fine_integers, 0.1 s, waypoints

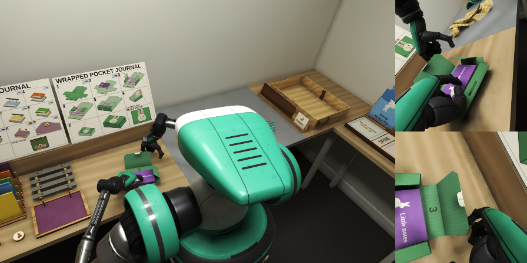R 547 -19 46, -32 -20 -93, 78 49 -38, 41, tips 15 8 117, 15 86 118, 6 44 74, -10 41 66, -21 39 60. L 426 134 18, 9 -9 -99, -66 74 -13, 0, tips 32 -78 94, 29 -110 121, 5 -40 64, -10 -38 59, -22 -38 54. Base. Camera -315 336 1066, 61 -42 -67, -49 -87 10
54701,-1942,4618,-14093,-25482,4976,4148,1526,823,11712,1472,8566,11842,607,4375,7404,-966,4054,6593,-2146,3913,6013,42645,13412,1779,-10982,28807,-1838,0,3235,-7821,9429,2917,-11032,12076,506,-3996,6375,-976,-3768,5900,-2159,-3779,5449,0,0,0

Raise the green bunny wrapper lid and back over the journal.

53662,-1782,3460,-13989,-25471,5140,4020,1558,778,11755,1476,8566,11844,589,4342,7465,-969,4058,6589,-2100,3819,6067,42414,13484,733,-10963,28958,-1153,0,3205,-7755,9497,2898,-10033,12477,508,-3998,6366,-993,-3769,5909,-2132,-3785,5448,-1,17,2
